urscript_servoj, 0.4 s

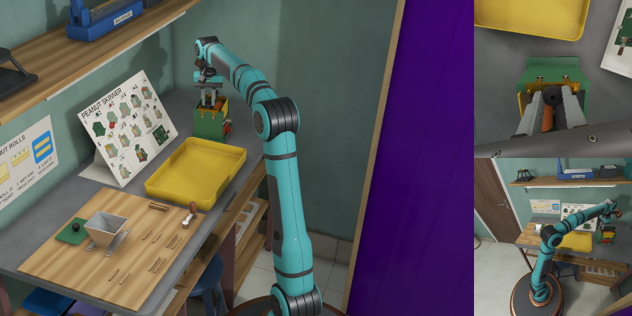R joints -27 16 76 0 87 24, 744 344 173, 0 0 -100, -4 100 0, 26. Base. Camera -1182 163 1146, 84 3 -54, 5 -100 2
servoj([-0.4658, 0.2872, 1.3237, 0.0025, 1.5267, 0.4213])
rq_move(194)
set_base([0.000, 0.000, 0.0000])

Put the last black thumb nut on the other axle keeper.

servoj([-0.4680, 0.2865, 1.3294, 0.0013, 1.5238, 1.5301])
rq_move(255)
set_base([0.000, 0.000, -0.0001])
